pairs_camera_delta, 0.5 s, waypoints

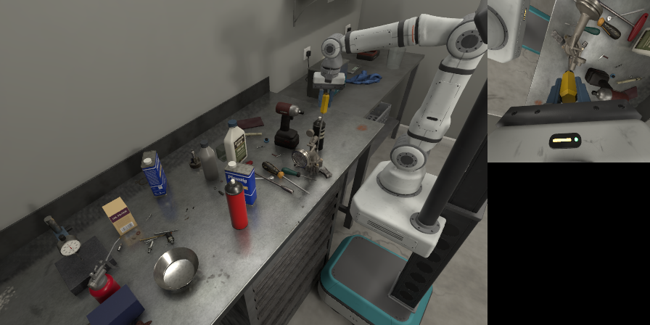R 326 -237 1083, 5 75 66, -98 -10 19, 25. Base. Camera 853, -10 -76 -64

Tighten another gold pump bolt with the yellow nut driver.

position x=-2 y=-1 z=+2 rotation rx=+3.9 ry=+50.8 rz=+44.7 grip=-10 | base forward=+0 left=+0 turn_left=+0.0
